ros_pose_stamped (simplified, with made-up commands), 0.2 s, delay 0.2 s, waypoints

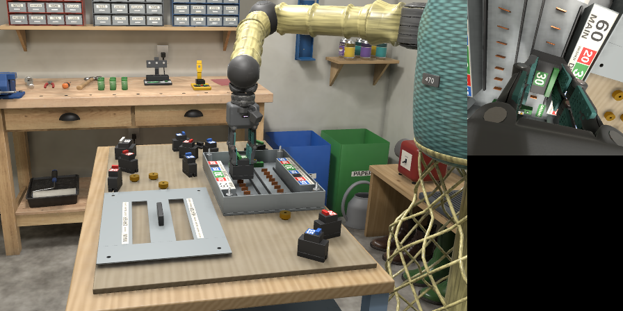R 618 -212 106, 0 0 -100, 99 -11 0, 33. Base. Camera 1054 1020 528, -30 -90 -31, -95 31 2
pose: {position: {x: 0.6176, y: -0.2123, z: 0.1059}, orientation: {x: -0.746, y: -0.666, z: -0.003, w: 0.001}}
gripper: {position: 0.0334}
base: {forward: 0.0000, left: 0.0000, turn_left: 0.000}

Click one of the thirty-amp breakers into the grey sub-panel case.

pose: {position: {x: 0.6164, y: -0.2123, z: 0.0963}, orientation: {x: -0.747, y: -0.665, z: -0.004, w: 0.000}}
gripper: {position: 0.0237}
